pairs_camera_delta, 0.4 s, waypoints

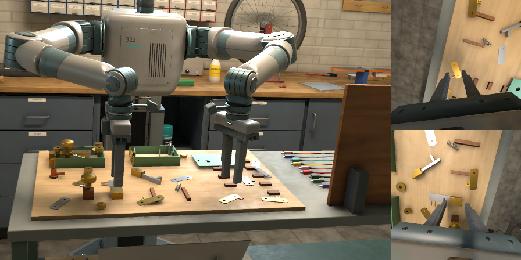R -208 125 1406, -8 96 28, 24 29 -93, 57. L 98 125 1436, -7 96 29, -61 -27 75, 38. Base. Camera 1481, 7 -96 -28

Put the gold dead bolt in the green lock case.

R: position x=+0 y=+2 z=+1 rotation rx=+0.2 ry=-0.1 rz=-1.0 | L: position x=-2 y=+37 z=+10 rotation rx=+0.8 ry=-9.7 rz=-2.8 | base forward=+0 left=+0 turn_left=+0.0
